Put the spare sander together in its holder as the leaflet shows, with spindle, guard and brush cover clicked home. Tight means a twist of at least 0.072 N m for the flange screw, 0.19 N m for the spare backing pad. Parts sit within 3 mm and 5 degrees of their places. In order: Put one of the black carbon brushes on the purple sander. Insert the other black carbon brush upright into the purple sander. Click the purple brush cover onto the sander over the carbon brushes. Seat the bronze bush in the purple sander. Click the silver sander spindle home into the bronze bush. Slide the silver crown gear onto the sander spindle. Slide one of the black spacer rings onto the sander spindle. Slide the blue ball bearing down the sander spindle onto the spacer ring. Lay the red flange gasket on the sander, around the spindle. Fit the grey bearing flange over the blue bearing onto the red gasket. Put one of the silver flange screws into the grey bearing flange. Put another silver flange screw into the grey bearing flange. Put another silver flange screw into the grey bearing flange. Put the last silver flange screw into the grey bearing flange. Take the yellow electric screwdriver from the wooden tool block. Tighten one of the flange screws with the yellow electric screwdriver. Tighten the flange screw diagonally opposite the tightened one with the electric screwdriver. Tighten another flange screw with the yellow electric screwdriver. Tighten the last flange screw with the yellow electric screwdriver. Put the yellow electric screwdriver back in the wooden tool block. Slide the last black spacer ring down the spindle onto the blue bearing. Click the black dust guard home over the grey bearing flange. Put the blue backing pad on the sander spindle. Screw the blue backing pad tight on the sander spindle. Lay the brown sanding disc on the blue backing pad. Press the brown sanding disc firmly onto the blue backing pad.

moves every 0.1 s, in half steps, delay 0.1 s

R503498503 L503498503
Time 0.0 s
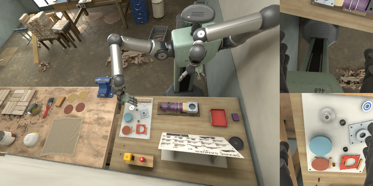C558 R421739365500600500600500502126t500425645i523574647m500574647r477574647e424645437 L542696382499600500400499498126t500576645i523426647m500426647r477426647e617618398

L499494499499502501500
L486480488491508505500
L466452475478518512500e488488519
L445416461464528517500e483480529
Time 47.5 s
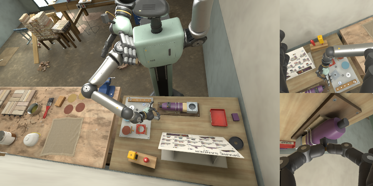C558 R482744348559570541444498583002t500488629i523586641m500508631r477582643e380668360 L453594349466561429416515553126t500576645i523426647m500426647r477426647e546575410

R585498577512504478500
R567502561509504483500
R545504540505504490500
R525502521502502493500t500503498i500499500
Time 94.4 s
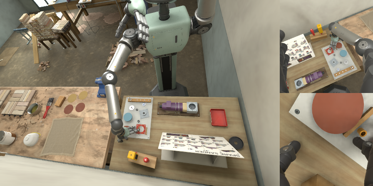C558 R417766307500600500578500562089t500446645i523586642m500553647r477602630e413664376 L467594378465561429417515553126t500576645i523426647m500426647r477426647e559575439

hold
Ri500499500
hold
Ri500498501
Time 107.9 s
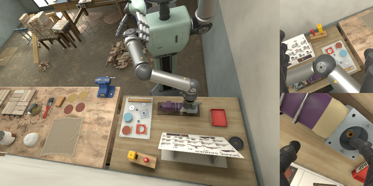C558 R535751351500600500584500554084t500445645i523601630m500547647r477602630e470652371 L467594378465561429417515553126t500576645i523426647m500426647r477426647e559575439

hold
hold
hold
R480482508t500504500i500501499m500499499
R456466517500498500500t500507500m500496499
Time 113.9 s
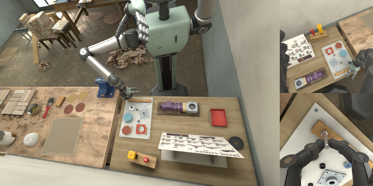C558 R419756388505600504578493562003t500489644i523597634m500509646r477597634e365657430 L467594378465561429417515553126t500576645i523426647m500426647r477426647e559575438

Ri500493505m500463475r500496503
hold
hold
R503476503i500495503
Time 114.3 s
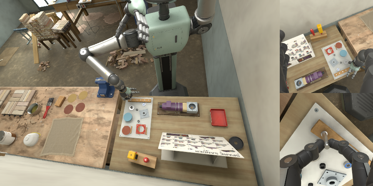C558 R419756388505600504578493562003t500489644i523590639m500509646r477590639e365657430 L467594378465561429417515553126t500576645i523426647m500426647r477426647e559575438

R508452503i500494503r500499501
R531448504
R561454504i500495502
R593460501i500495502
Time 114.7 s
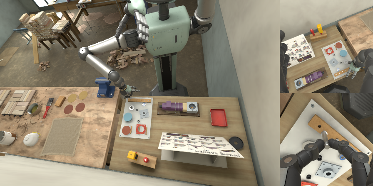C558 R424747388506600504578493562003t500489644i523584642m500509646r477589640e365655430 L466594378465561429417515553126t500576645i523426647m500426647r477426647e559575438

R618464497i500495502
R628470496
R628476493500500500500e589454382
R626478489e602458389
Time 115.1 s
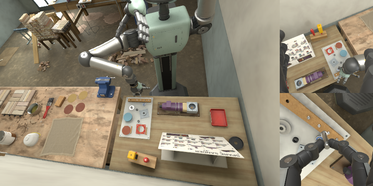C558 R449740388505600504578494562003t500489644i523579644m500509646r477589640e377647408 L467594377465561429416515553126t500576645i523426647m500426647r477426647e559575438

R626480486e610468401
R625484482e612478415
R624484478e614482429
R627484472e618488439
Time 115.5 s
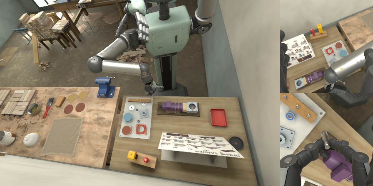C558 R476737384505600504578494562003t500489644i523578644m500509646r477589640e401639385 L467594378465561429417515553126t500576645i523426647m500426647r477426647e559575438

R627486469e618492451
R623490468499500499500e616494463
R620490465
R622492461
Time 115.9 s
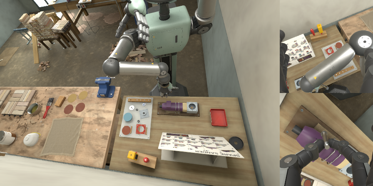C558 R503734377505600505578493562003t500489644i523578644m500509646r477589640e428636374 L467594378465561429416515553126t500576645i523426647m500426647r477426647e559575439

R621494456
R616498452
R617500449e614504506
R602506451
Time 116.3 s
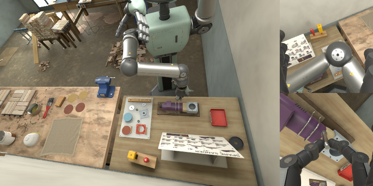C558 R529734367505600505578493562003t500489644i523578644m500509646r477589640e453638371 L467594378465561429416515553126t500576645i523426647m500426647r477426647e559575439

R581512458
R555518471
R528520483
R510512493
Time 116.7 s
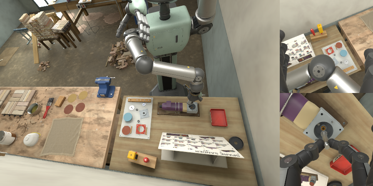C558 R545737359505600505578493562003t500489644i523578644m500509646r477589640e473640374 L467594378465561429416514553126t500576645i523426647m500426647r477426647e559575439

R501502499
hold
hold
hold
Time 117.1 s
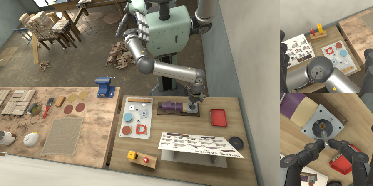C558 R546738358505600504578493562003t500489644i523578644m500509646r477589640e475642374 L467594378465561429417515553126t500576645i523426647m500426647r477426647e559575439

hold
R496500501
hold
Ri500499501m500462474
hold
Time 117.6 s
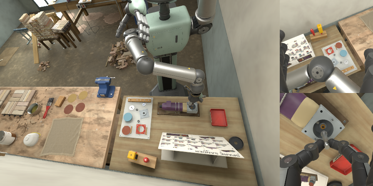C558 R546739358505600504578493562003t500489644i523578645m500509646r477589640e474642374 L467594378465561429416515553126t500576645i523426647m500426647r477426647e559575439

hold
R497514500503500494500
R494530497506500492500
R494534497505500493500
R497526500
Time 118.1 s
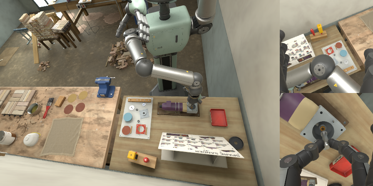C558 R545743357509599507578488562003t500489644i523578645m500509646r477589640e472645373 L467594378465561429416515553126t500576645i523426647m500426647r477426647e559575439

R500512503
hold
hold
hold
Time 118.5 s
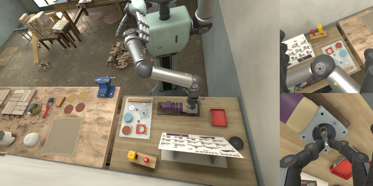C558 R545746357510599507578488562003t500489644i523578645m500509646r477589640e471647372 L467594378465561429416515553126t500576645i523426647m500426647r477426647e559575439

R499502501
R499504501
R499504501
R500502503
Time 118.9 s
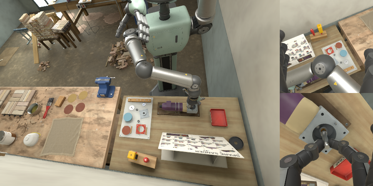C558 R545746357510599507578488562003t500489644i523578645m500509646r477589640e471648372 L467594378465561429417515553126t500576645i523426647m500426647r477426647e559575439

hold
R501500501
R500500503
hold
